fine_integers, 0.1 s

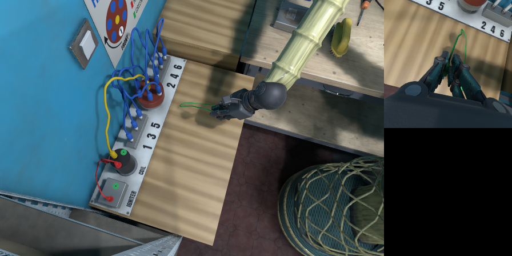R 774 -178 104, 54 -5 -84, -9 -100 1, 11. Camera 827 219 953, 4 -36 -93, -99 -15 2
77408,-17753,10411,29811,-1313,8779,1059

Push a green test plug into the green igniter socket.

78523,-15851,12786,28252,-1311,12906,0
